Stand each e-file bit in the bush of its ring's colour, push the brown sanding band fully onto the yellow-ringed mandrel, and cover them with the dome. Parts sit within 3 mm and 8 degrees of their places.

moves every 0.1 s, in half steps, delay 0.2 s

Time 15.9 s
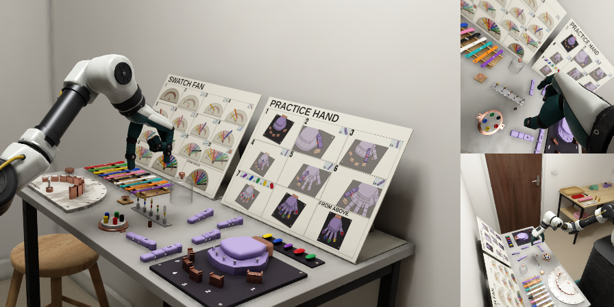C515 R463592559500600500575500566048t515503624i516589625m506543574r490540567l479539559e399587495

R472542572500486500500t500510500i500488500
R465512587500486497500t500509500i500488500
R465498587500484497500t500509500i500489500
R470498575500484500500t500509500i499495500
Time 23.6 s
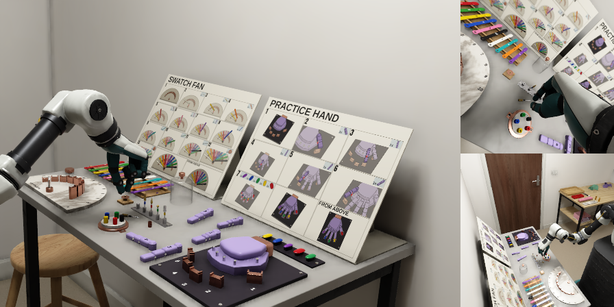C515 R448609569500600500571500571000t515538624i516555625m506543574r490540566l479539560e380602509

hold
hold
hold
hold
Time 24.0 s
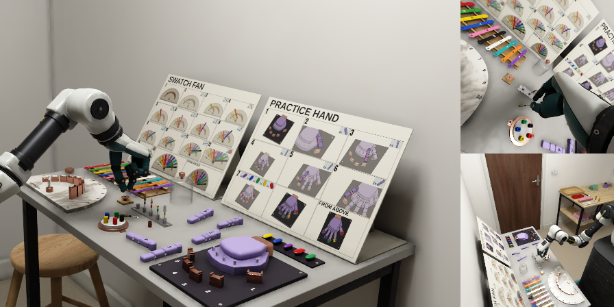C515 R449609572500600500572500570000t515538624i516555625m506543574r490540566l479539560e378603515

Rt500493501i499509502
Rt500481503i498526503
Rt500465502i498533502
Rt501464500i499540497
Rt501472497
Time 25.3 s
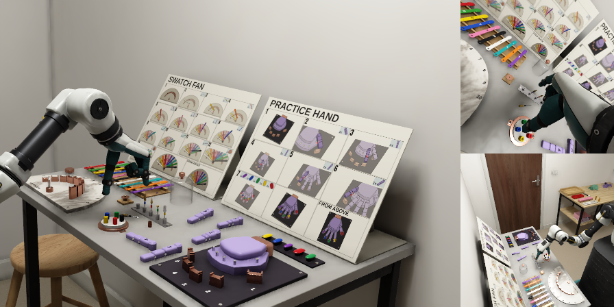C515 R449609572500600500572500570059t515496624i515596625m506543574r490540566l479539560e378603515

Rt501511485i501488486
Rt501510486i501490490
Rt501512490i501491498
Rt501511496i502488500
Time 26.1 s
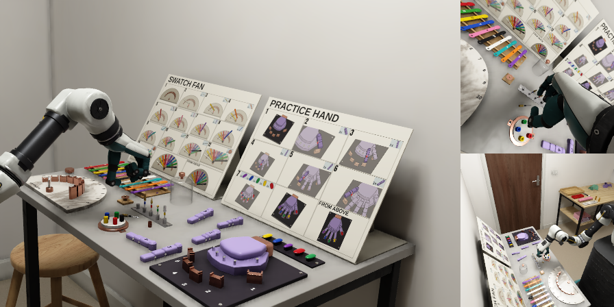C515 R449609572500600500572500570014t517524607i518564608m506543574r490540566l479539560e378603515

Rt499495499i500497499
Rt500497499i501495498m500500497r500500497l500500498
Rt500499500i500499500m499500500r500500501l501500500
Rt500503500i500499500m500500499r500500499l500500499
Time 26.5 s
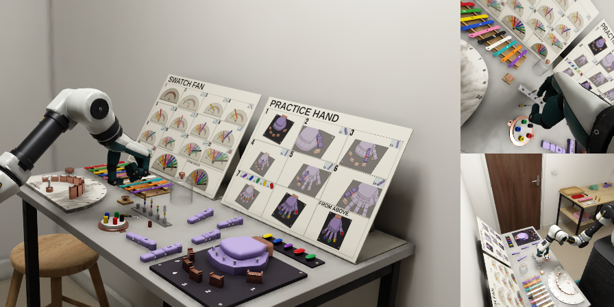C515 R449609572500600500572500570010t517528606i518562608m506543574r490540566l479539560e378603515

Rt500503501i499503501m500500502r500500502l500500501
Rt500501500i500500499m500500501r500501500
Rt500502500i500502500r500500501
hold
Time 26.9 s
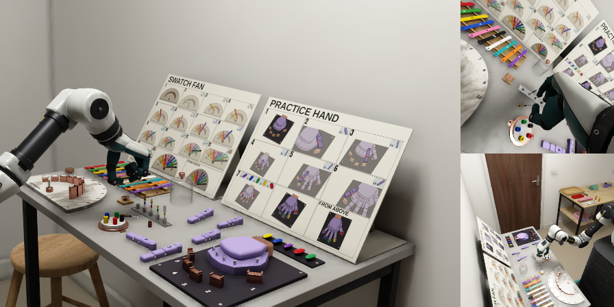C515 R449609572500600500572500570007t517530606i518562607m506543574r490540566l478539559e378603515

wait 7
R496496501492502491500
R494496503483502483500
R491498506479502479500
R493498504476502479500
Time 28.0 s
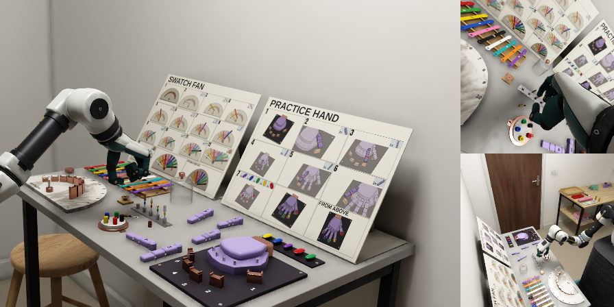C515 R449609572502600498572500570007t517531606i518563607m506543574r490540566l478539559e378603516

R494498503476502479500
R494500503478502480500
R496516501486502486500
R496534501
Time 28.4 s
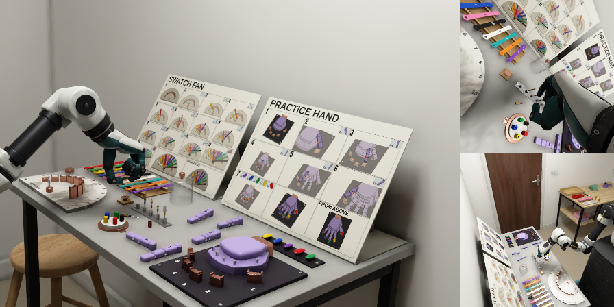C515 R449609572515597484573500569007t517531606i518563607m506543574r490540566l479539559e368605530

R497552497499500499500
R497560500
R497560500
R496552501
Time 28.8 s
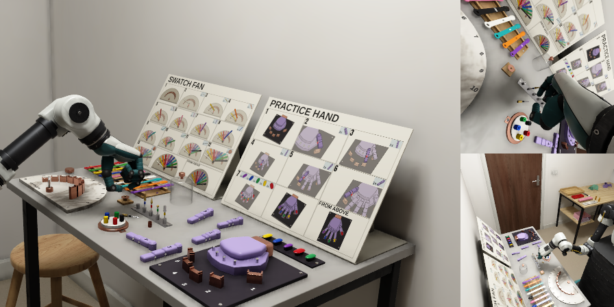C515 R449615572521595477573500568007t517531606i518563607m506543574r490540566l479539559e362606532

R497540500
R497528500
R499514501
hold
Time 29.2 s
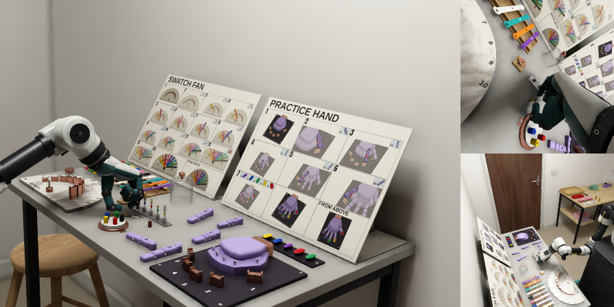C515 R448626572521595477573500568007t517531606i518563607m506543574r490540566l479539559e358607528

hold
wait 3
R499498499
R499500499
hold
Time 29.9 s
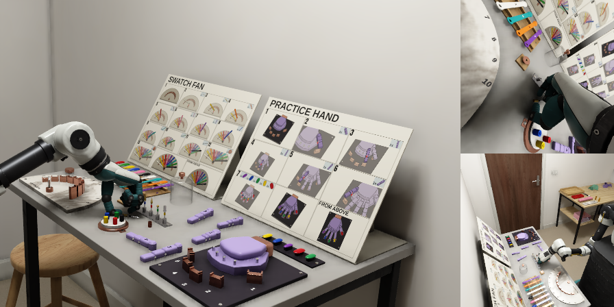C515 R449628572521595477573500568007t517531606i518563607m506543574r490540566l479539559e358607528

R497500500
hold
hold
R499498501
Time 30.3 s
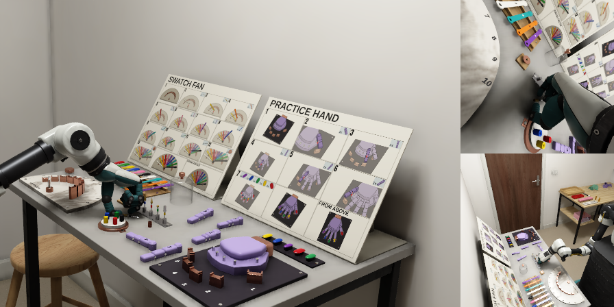C515 R449629572521595477573500568007t517531606i518563607m506543574r490540566l479539559e358607528

hold
hold
hold
hold
R497498500
hold
R497500500
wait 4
Rt500505500i500496501
hold
Ri500496500
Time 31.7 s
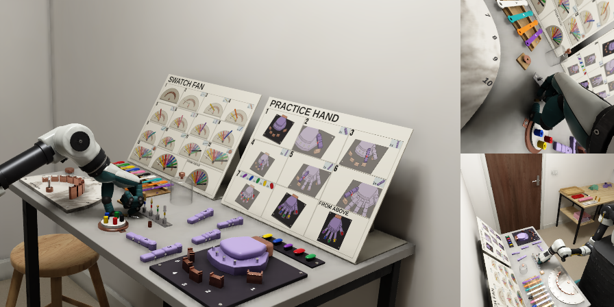C515 R449629572521595478573500568007t517531606i518563607m506543574r490540566l479539559e358607527

Ri500495500
hold
Rt500496500i500496500
Ri500496500
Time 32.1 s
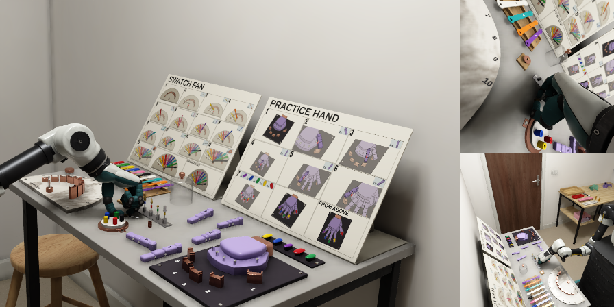C515 R449629572521595478573500568000t517536606i518558607m506543574r490540566l479539559e358607527

Ri500496500
Ri500496500
Ri500500501
Rt500503499i500499499m500500499r500500499l500500499
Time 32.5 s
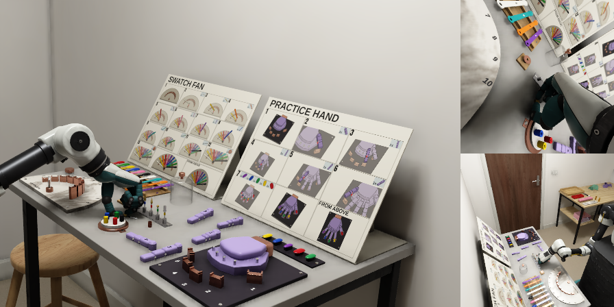C515 R449629572521595478573500568001t517532606i519554607m506543574r490540566l479539559e358607527

Rt501505499i501498499m500500497r500500497l501500497
hold
Ri500497499m500500497r500500497
Rt500503499m500500497r500500497l500500498
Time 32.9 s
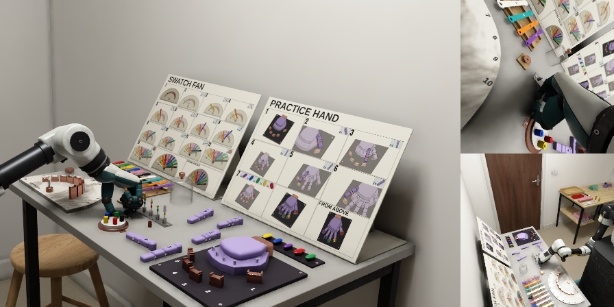C515 R449629572521595478573500568000t518535606i519553607m506543572r490540564l479539558e358607527

Rm500500497l500500498
Rm500500497r500500497l500500498
Rm500500497l500501498
R499498501m500500497r500501498
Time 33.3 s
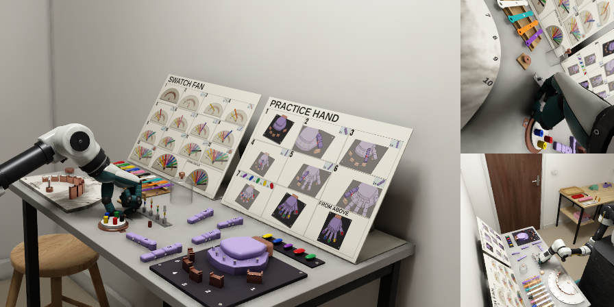C515 R449629572521595477573500568000t518535606i519553607m506543568r491540561l479539555e358607527

hold
Rm500501498r499501499l500501499
hold
Rr499501499l500501499
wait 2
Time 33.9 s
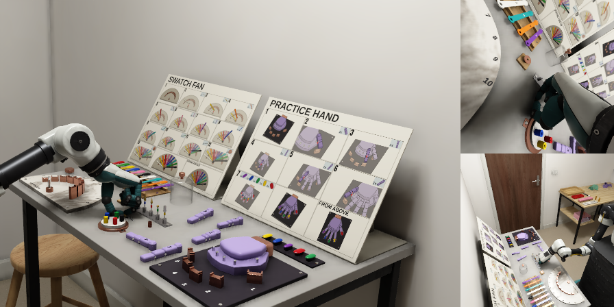C515 R449629572521595477573500568000t518535606i519553607m506544564r490541558l478541553e358607528

R499490501r500501499
R497482500i500498500m500500501r500501500
R499476501t500502499m500500502r500500501l501499501
R499474501
R499470501m500500502r500499502l501499502
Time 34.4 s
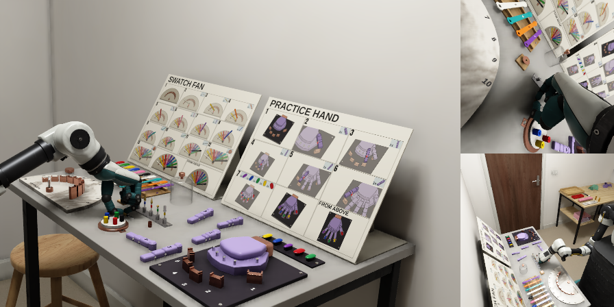C515 R448627572521595477573500568000t518535606i519553607m506544565r490542558l478541552e358607528

R497464500i500497499m500500502
R497452500
R497442500
R499438501
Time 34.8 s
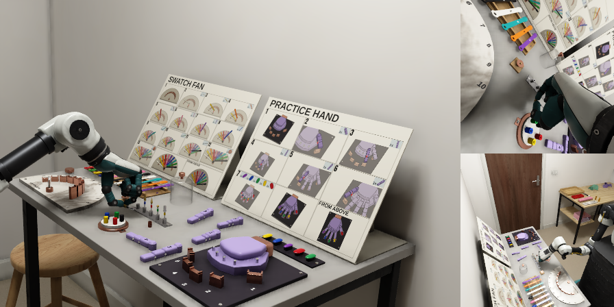C515 R448622572521595477573500568000t517535606i519553608m506544567r490541560l479540554e359607529

R497444500
R497458500
R497470500
hold
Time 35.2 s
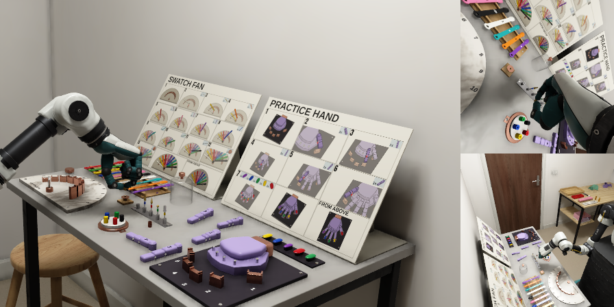C515 R448611572521595478573500568000t517535606i519553608m506544567r490541560l479540554e363605533

hold
hold
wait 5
R500494494513504507500
R502494490525510512500
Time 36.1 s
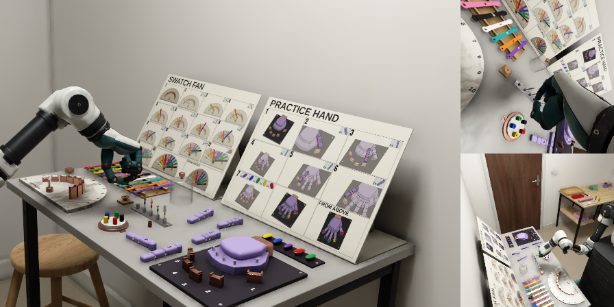C515 R448609572521595477573500568000t517535606i519553608m506544567r490541560l479540554e364605534

R502492484532512516500
R500494486534512517500
R500492483534512517500
R500492483534514517500
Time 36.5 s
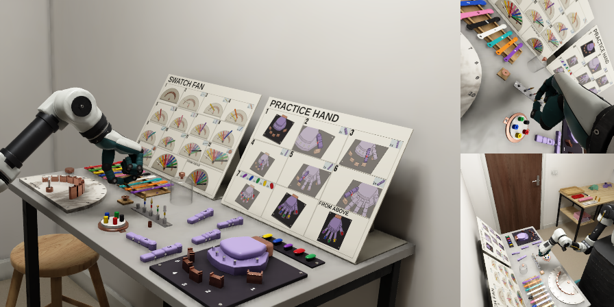C515 R449609571514598489577496564000t517535606i519553608m506544567r490541560l479540554e369605526

R499492482534514517500
R499494482534512517500
R499496479532512516500
R499496479532514516500
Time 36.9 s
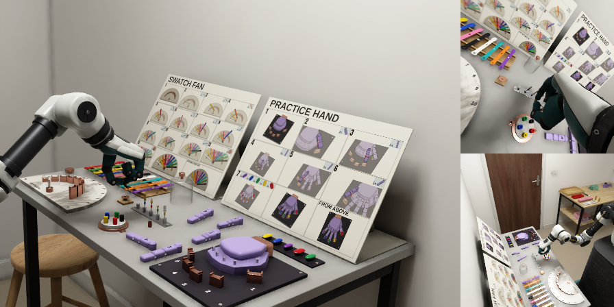C515 R449608568502599511583492556000t517535606i519553608m506544567r490541560l479540554e375603506

R499496479535514516500
R499498482535512516500
R499502482534512517500
R499504484534514517500
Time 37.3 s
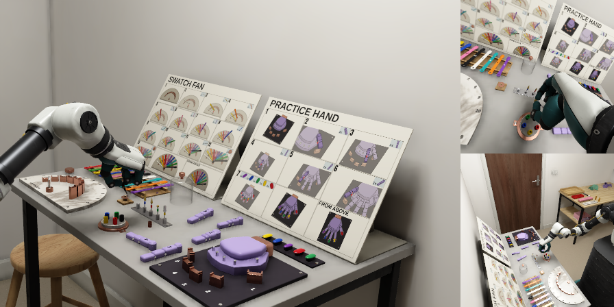C515 R449608565494594533588490546000t517535606i519553608m506544567r490541560l479540554e380595482

R499506487535514519500
R499508490534512517500t500502500i501497498m500500501
R500508492534512517500
R500510494532514516500
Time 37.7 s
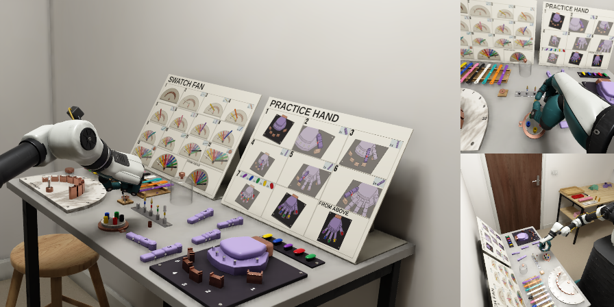C515 R448608562487583554593491536000t517535606i519553608m506544567r490541560l479540554e382581464

R500510497534514517500
R499510499534514517500t501503499i500499500
R499510499532512516500
R499506499521508510500t500502499
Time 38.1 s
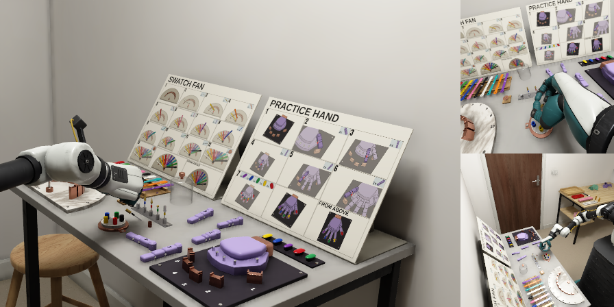C515 R448610562484567573596495526000t517537606i520550606m506544568r490541560l479540554e380577458

R500500500510504504500t500502499
R499496501i500498500
hold
Rt500502499
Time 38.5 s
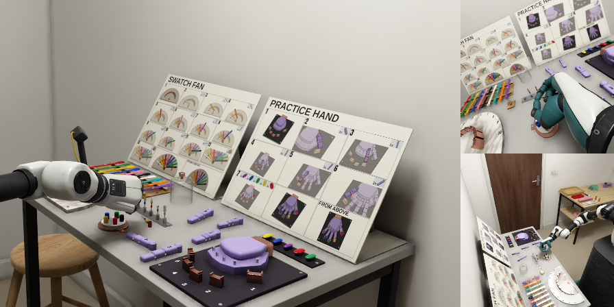C515 R448611561484553583598499520000t518538606i520550607m506544568r490541560l479540554e377578458

Rt500503499
Ri500499499
hold
R500492503493496496500
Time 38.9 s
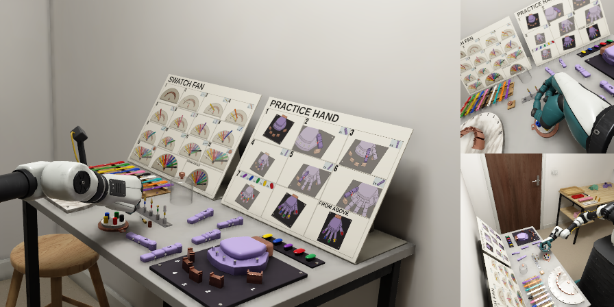C515 R448611561484553583598499520000t517538606i520550607m506544568r490541560l479540554e377578458

R500484503482490490500
R501472504472484486500
R503466506466480483500
R514466509465480481500
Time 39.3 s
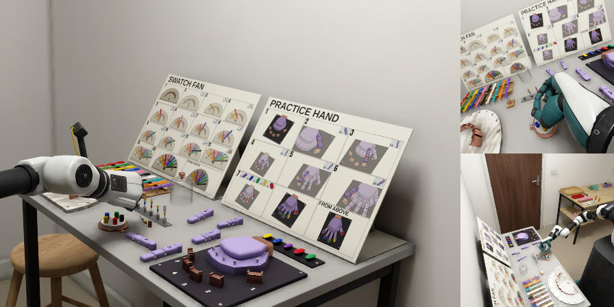C515 R448610561483560578597496524000t517539606i519550607m506544568r490541560l479540554e379577457

R528474509465480481500
R540482509466480483500
R547492510466480483500
R547496510466480483500
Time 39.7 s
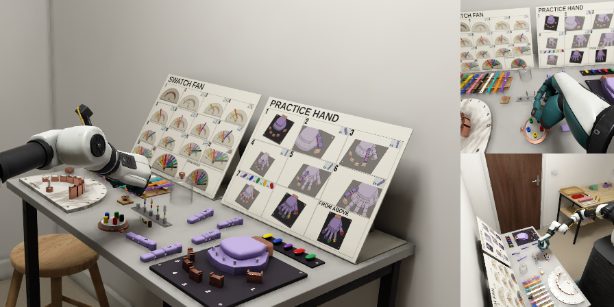C515 R452605562482578560592492538000t517539606i519550607m506544568r490541560l479540554e387572458

R544498510466480483500
R540498509466480483500
R535500510468480481500
R531500509466480480500
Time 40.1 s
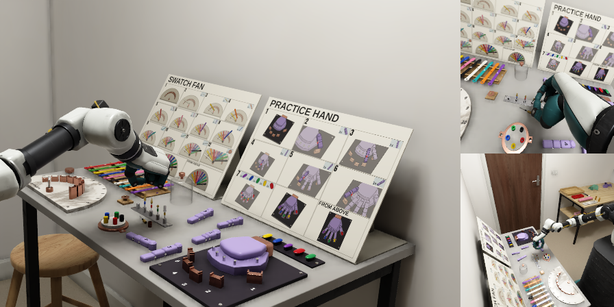C515 R462605562485591538585492552000t517539606i519550607m506544568r490541560l479540554e392581473

R525498509465480481500
R521498507465480481500
R517498509466480483500
R514498506473486484500t500502499
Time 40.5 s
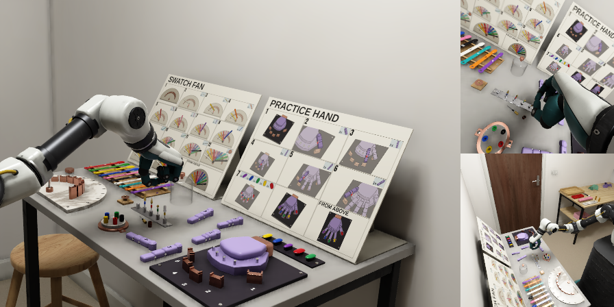C515 R468606563493599515576496564000t517539606i519550607m506544568r490541560l479540554e395589491

R511496503485492490500
R506498500
R501498499
hold
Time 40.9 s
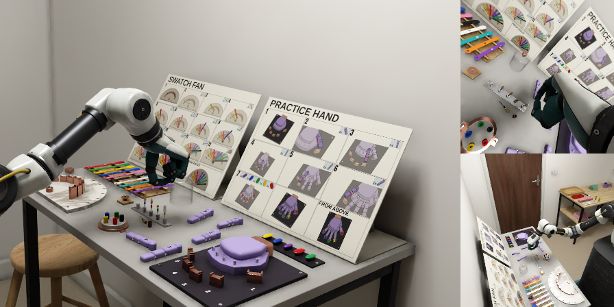C515 R472606564500600500570500571000t517539606i519550607m506544568r490541560l479540554e396592504

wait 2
Rt501500501i500501502
Rt501495507i497512512m500500501r500500501
Rt500476517i495533519m500500502r500500502l500500501
Rt498462517i496548514m500499504l500500502
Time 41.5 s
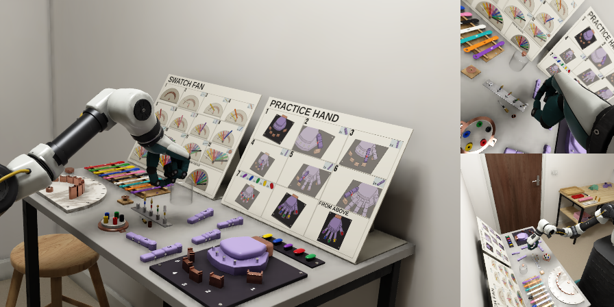C515 R472606563500600500570500571000t517538607i519551609m506544568r490541560l479540554e396592504

Rt499459509i498541503m500500505r500500502
Rt500472501i501522497r500500502l500500502
Rt499485498i501509498r500500502
Rr500500502l500500502
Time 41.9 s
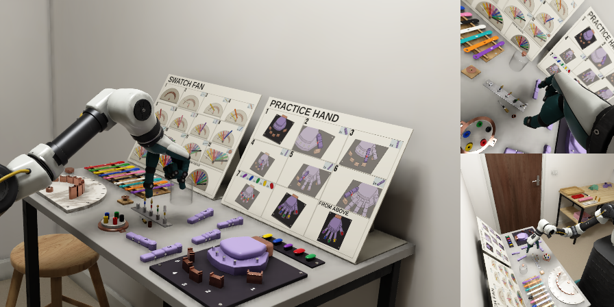C515 R472606563500600500570500571059t517498625i514600625m506543573r490541562l478540556e396592504

Rr500500502
hold
Rr500499501
Rr500499501l501499501
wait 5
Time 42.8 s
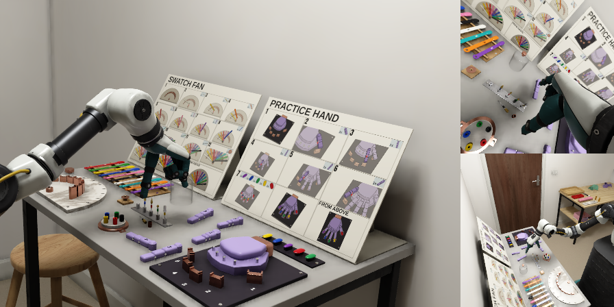C515 R472606563500600500570500571072t515488623i515606624m506544574r490540566l479539559e396592504

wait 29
R497508500t500506501i500494501
R497518500t500516501i500482502
R497516500501500501500
Rt500512500i500486500
Rt500513500i500488500
Rt499515500i499488500
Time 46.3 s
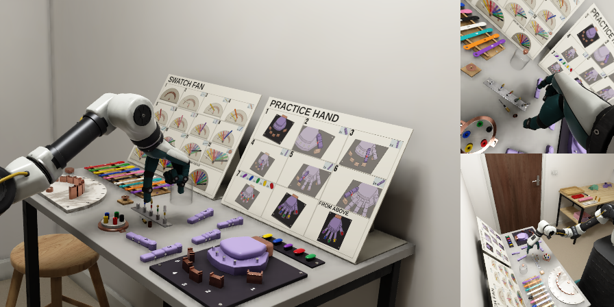C515 R472609563500600500570500571051t516501624i515591626m506544574r490540566l479539559e395592504

Rt500514500i500488500
Rt500511500i500488500
Rt500509500i500488500
Rt500508500i500489500
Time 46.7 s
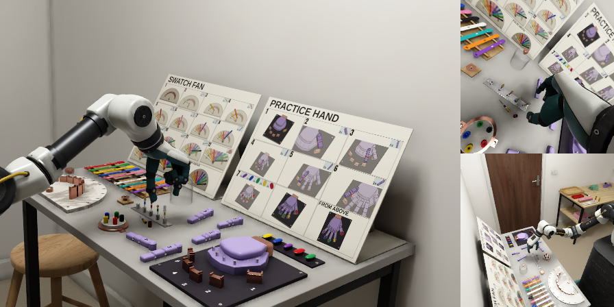C515 R472609563500600501570500571028t515517624i515576625m506544574r490540566l479539559e395592503

R497498500t500509500i500494500
Rt500501499i500497499
Rt500503499i501494499m500500498r500501498l500500498
Rt500500499i500498500m500499500r500501500l500500501
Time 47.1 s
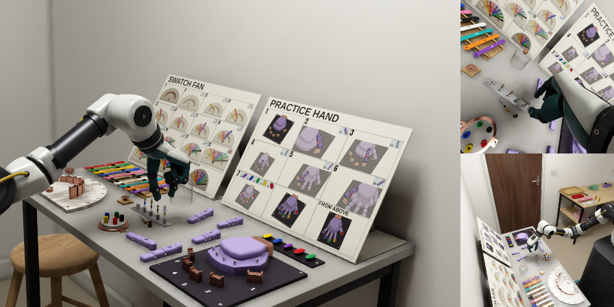C515 R472609563500600501570500571011t515527625i515563626m506544574r490540566l479539559e395592503

Rt500504500i500497500m500500499r500500499l500500499
Rt500503500m500500498r500500498l500500498
Rt500499501i500502500m500500499r500499500l501500500
Rt500500501m500500502r500500501l500500501
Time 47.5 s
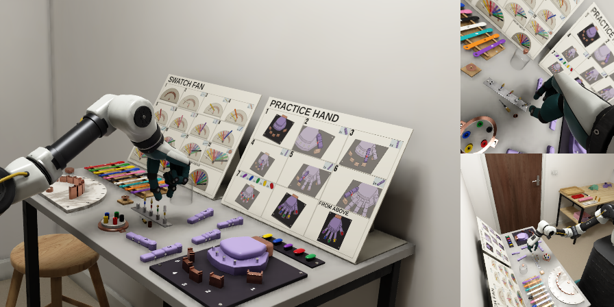C515 R472610563500600501570500571007t515529624i516560625m507543573r490541565l479539559e395592503

Rm500500502r500500502
Rl500500501
Rt500501500
hold
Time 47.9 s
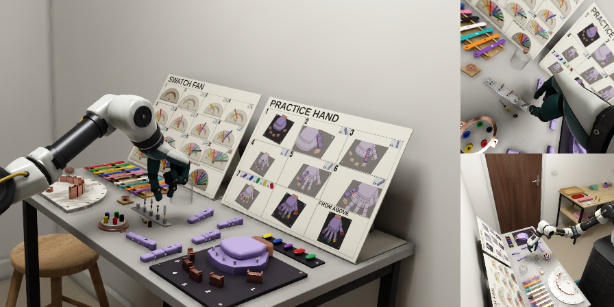C515 R472610563500600501570500571007t515531625i516562625m507544574r490540566l478539559e395592503

hold
R499508501
R499520501
R497528500
R497526500
R497518500
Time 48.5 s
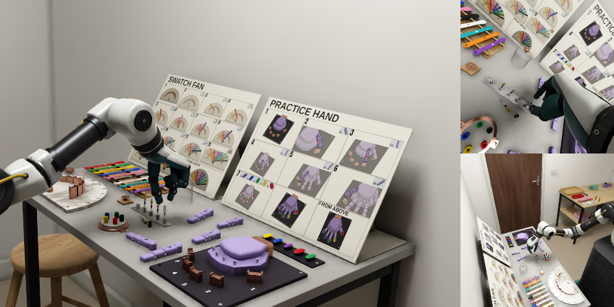C515 R472612563500600501570500571006t515531625i516562625m507544574r490540566l479539559e395593504

R497510500
R497502500
R497500500
hold
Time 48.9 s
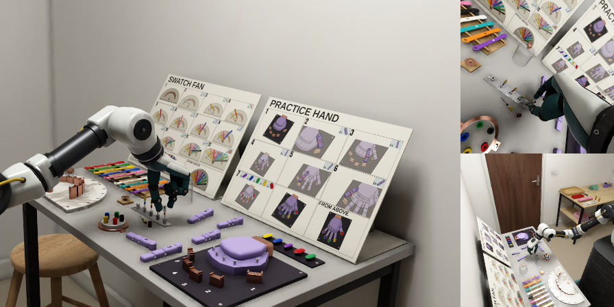C515 R472616563500600501570500571006t515531625i516562625m507544574r490540566l479539559e393594504

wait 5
Rt500506500i500496500
hold
Ri500496500
Rt500502499i500499500
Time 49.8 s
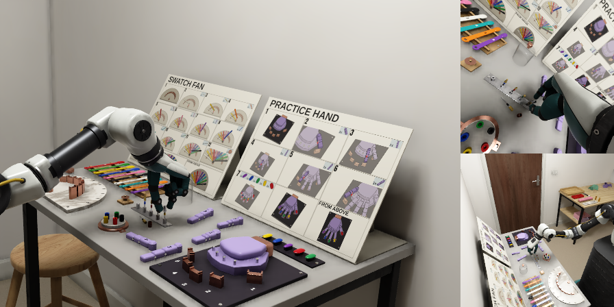C515 R472616563500600501570500571003t515534625i516560625m507544574r490540566l479539559e393594504

Rt500503499i501498499m500500499r500500499l500500499
Rt499501500i500498500m500500501r500500501l501500500
Rt500502500i500498500m500500499r500500499l500500499
Rm500500498r500500498
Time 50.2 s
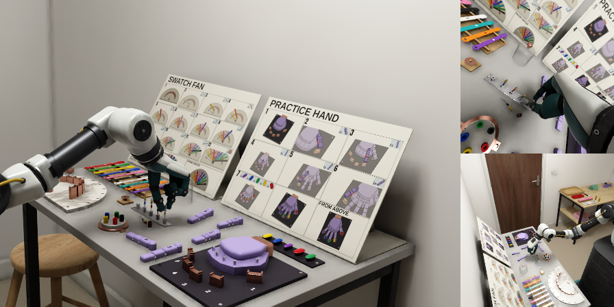C515 R472616563500600501570500571000t516538624i516557625m507544574r490540566l479539559e393594504

Rt500503499i500497499l500501498
Rm500500498r500500498
hold
Rm500500499
